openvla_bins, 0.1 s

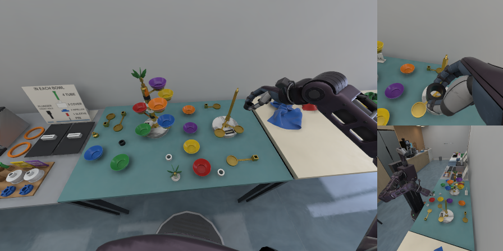R 237 -81 485, -52 49 70, 16 -75 65, 27, tips 12 19 104, 20 58 105, 5 58 105, -9 36 47, -18 35 43. Base. Head 10 49. Camera 650, 0 -65 -76

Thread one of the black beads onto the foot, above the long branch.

127 128 128 128 128 128 39 128 128 128 128 128 128 128 128 128 128 128 128 128 128 128 128 128 128 128 128
